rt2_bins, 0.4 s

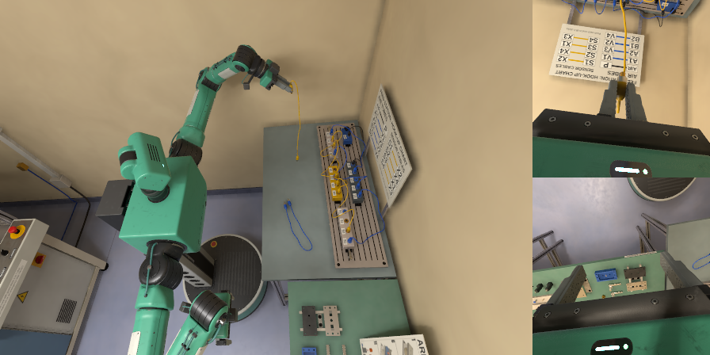R 299 -385 373, 0 0 -100, 0 100 0, 110. L 533 421 580, 75 -5 -66, 8 100 1, 13. Base. Camera 527 -484 1298, -10 55 -83, 99 0 -12

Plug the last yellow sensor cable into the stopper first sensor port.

0 128 128 128 128 128 128 0 128 128 128 128 128 128 254 128 128 128
